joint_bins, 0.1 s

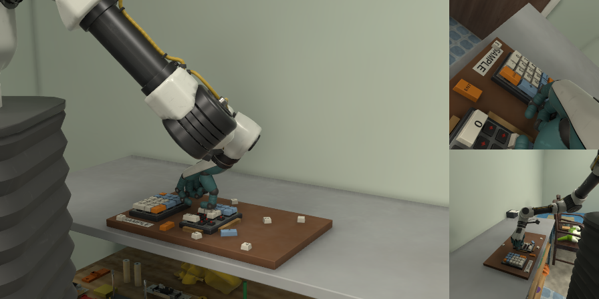R joints -6 42 93 78 -66 -67, 358 -361 43, 3 4 -100, 51 86 5, 13, tips 17 27 104, 18 68 108, 6 43 74, -10 40 66, -21 39 59. Torso joints 447. Base. Camera -939 -506 485, 97 6 -22, 6 -100 -1

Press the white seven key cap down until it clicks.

128 128 128 128 128 128 38 128 128 129 128 128 128 128 128 128 128 128 128 128 128 128 128 128 128 128
